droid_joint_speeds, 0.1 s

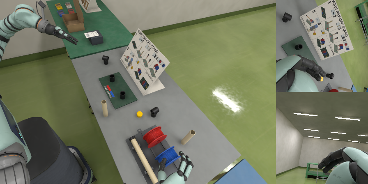R joints -21 74 56 109 104 -36 40, 444 -509 382, 75 46 -47, 65 -43 62, 44, tips 13 12 104, 18 68 105, 4 69 105. L joints 66 81 -18 120 -98 68 -52, 468 148 424, 26 -97 0, -60 -16 78, 45, tips 13 -12 104, 18 -69 105, 4 -69 105. Torso joints 238. Base. Camera 260 -496 833, 47 41 -78, 74 -66 9

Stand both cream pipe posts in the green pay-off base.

[0.54, 0.33, -0.65, -0.60, 0.55, -0.23, -1.11, 0.42, 0.000, 0.000, 0.000, 0.000, 0.000, 0.000, 0.000, 0.000, 0.000, 0.36, -0.12, -0.36, 0.12, -0.25, 0.39, 0.80, 0.41, 0.000, 0.000, 0.000, 0.000, 0.000, 0.000, 0.000, 0.000, 0.000, 0.000, 0.000, 0.000, 0.00]
